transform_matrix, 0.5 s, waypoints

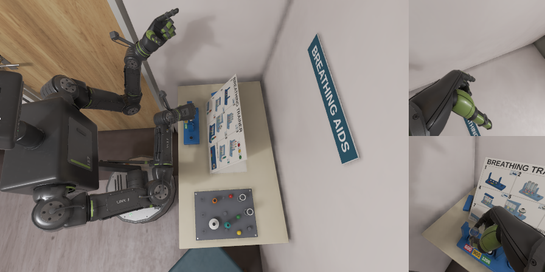R 491 208 930, 0 53 -85, 100 2 1, 11, tips 16 29 124, 16 65 125, 7 45 62, -10 43 56, -22 42 51. L 486 267 1367, 52 -64 57, -63 -74 -25, 72, tips 15 12 123, 15 -106 124, 6 -43 75, -10 -40 66, -21 -39 60. Base. Camera 497 -324 1862, 5 36 -93, 98 -21 -3
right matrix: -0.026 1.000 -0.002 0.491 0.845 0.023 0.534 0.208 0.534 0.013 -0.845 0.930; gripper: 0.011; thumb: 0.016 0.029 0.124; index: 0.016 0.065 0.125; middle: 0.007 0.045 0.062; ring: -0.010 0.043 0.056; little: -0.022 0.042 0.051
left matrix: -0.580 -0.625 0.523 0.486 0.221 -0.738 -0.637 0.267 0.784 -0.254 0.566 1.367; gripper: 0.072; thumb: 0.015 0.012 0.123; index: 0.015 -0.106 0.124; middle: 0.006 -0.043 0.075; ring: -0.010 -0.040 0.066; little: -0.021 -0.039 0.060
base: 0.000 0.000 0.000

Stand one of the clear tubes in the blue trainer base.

right matrix: -0.033 0.999 0.009 0.504 0.838 0.023 0.545 0.217 0.545 0.026 -0.838 0.926; gripper: 0.000; thumb: 0.016 0.042 0.120; index: 0.017 0.052 0.121; middle: 0.007 0.045 0.063
left matrix: -0.579 -0.625 0.523 0.487 0.221 -0.738 -0.637 0.267 0.785 -0.253 0.566 1.367; index: 0.016 -0.106 0.124; little: -0.021 -0.039 0.059
